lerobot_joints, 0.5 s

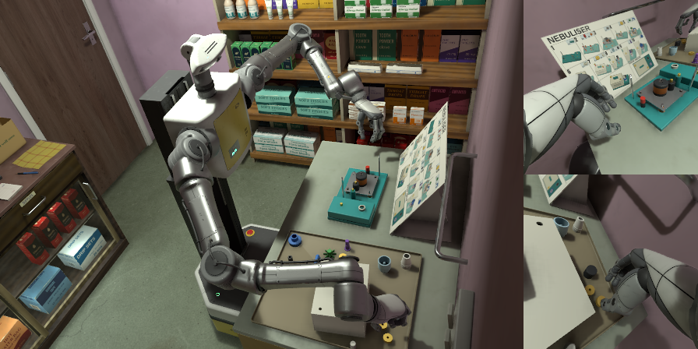R joints 46 58 -31 72 87 -66 -33, 736 -449 73, 0 1 -100, 73 68 0, 36, tips 14 25 134, 25 77 135, 6 76 135, -11 43 71. L joints 26 89 -48 131 58 -26 51, 529 299 108, -1 -38 -93, -94 31 -11, 32, tips 15 -27 134, 25 -74 136, 7 -75 135, -11 -43 71. Torso joints 665. Base. Camera 832 -1061 1168, -39 65 -65, 91 37 -18
{"right_j1.pos": 45.7, "right_j2.pos": 57.6, "right_j3.pos": -30.6, "right_j4.pos": 71.6, "right_j5.pos": 87.1, "right_j6.pos": -66.1, "right_j7.pos": -33.0, "right_grip.pos": 35, "right_thumb_x.pos": 14.3, "right_thumb_y.pos": 24.7, "right_thumb_z.pos": 134.1, "right_index_x.pos": 25.4, "right_index_y.pos": 77.1, "right_index_z.pos": 135.2, "right_middle_x.pos": 6.5, "right_middle_y.pos": 76.2, "right_middle_z.pos": 135.0, "right_ring_x.pos": -10.8, "right_ring_y.pos": 43.4, "right_ring_z.pos": 71.2, "left_j1.pos": 26.0, "left_j2.pos": 89.2, "left_j3.pos": -47.5, "left_j4.pos": 131.4, "left_j5.pos": 57.8, "left_j6.pos": -26.0, "left_j7.pos": 51.3, "left_grip.pos": 31, "left_thumb_x.pos": 14.6, "left_thumb_y.pos": -26.6, "left_thumb_z.pos": 134.4, "left_index_x.pos": 25.4, "left_index_y.pos": -74.4, "left_index_z.pos": 135.7, "left_middle_x.pos": 6.9, "left_middle_y.pos": -74.8, "left_middle_z.pos": 135.3, "left_ring_x.pos": -10.8, "left_ring_y.pos": -43.5, "left_ring_z.pos": 71.0, "t1.pos": 665.2, "forward.pos": 0.0, "left.pos": 0.0, "turn_left.pos": 0.0}

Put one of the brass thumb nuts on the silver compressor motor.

{"right_j1.pos": 45.4, "right_j2.pos": 56.4, "right_j3.pos": -32.5, "right_j4.pos": 67.6, "right_j5.pos": 87.2, "right_j6.pos": -62.8, "right_j7.pos": -35.4, "right_grip.pos": 35, "right_thumb_x.pos": 14.6, "right_thumb_y.pos": 24.4, "right_thumb_z.pos": 133.8, "right_index_x.pos": 25.4, "right_index_y.pos": 77.2, "right_index_z.pos": 135.2, "right_middle_x.pos": 6.5, "right_middle_y.pos": 76.4, "right_middle_z.pos": 135.0, "right_ring_x.pos": -10.8, "right_ring_y.pos": 43.5, "right_ring_z.pos": 71.0, "left_j1.pos": 26.0, "left_j2.pos": 89.3, "left_j3.pos": -47.5, "left_j4.pos": 131.4, "left_j5.pos": 57.9, "left_j6.pos": -26.0, "left_j7.pos": 51.3, "left_grip.pos": 30, "left_thumb_x.pos": 14.9, "left_thumb_y.pos": -27.2, "left_thumb_z.pos": 133.9, "left_index_x.pos": 26.2, "left_index_y.pos": -74.5, "left_index_z.pos": 135.4, "left_middle_x.pos": 6.9, "left_middle_y.pos": -75.1, "left_middle_z.pos": 134.8, "left_ring_x.pos": -10.8, "left_ring_y.pos": -43.5, "left_ring_z.pos": 71.0, "t1.pos": 665.2, "forward.pos": 0.0, "left.pos": 0.0, "turn_left.pos": 0.0}
